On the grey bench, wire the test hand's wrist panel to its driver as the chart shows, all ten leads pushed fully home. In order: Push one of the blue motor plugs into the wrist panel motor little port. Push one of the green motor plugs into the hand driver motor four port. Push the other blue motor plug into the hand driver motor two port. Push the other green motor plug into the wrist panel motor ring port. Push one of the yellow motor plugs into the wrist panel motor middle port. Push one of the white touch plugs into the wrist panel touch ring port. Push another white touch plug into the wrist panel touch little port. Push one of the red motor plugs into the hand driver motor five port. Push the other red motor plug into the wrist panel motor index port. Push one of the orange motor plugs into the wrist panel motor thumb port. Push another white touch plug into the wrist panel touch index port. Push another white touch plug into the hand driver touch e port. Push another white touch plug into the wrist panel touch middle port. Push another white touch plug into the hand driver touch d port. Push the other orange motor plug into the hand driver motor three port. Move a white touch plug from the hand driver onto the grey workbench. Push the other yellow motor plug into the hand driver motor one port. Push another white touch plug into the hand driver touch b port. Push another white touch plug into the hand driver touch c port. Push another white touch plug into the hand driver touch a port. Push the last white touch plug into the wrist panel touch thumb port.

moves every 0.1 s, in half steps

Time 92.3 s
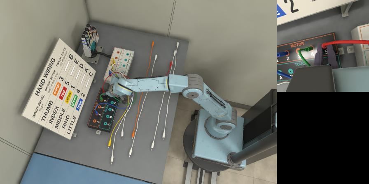C565 R454814396439577518527500596010e566761381

R499496498500500500510
R499496498501500502509
hold
hold
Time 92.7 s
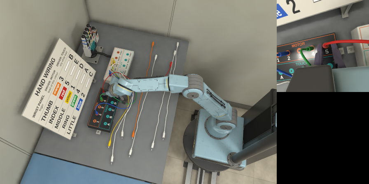C565 R454814396438576518527500596020e566761380

R502502499
R503500496
R506488494
R517470493
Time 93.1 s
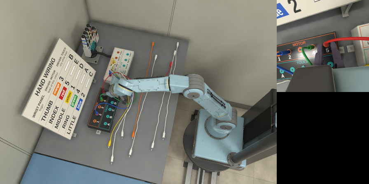C565 R455812395438576518528500596019e567760380

R529450491502498495500
R537436489505492488500
R549432493510484481500
R563434502517478472500
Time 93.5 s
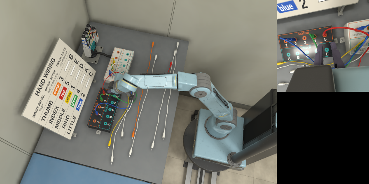C565 R463800393443581517521494598019e573755379

R573450517520472466500
R584474536521470463500
R591494553521470463500
R594502555520470462500
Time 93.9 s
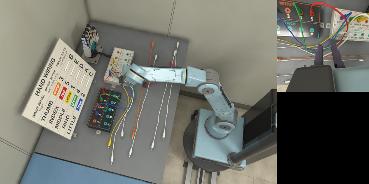C565 R483793402464591521493475597019e582750381

R594504555521470463500
R593504556523470462500
R596504559522470461500
R594508558522470461500
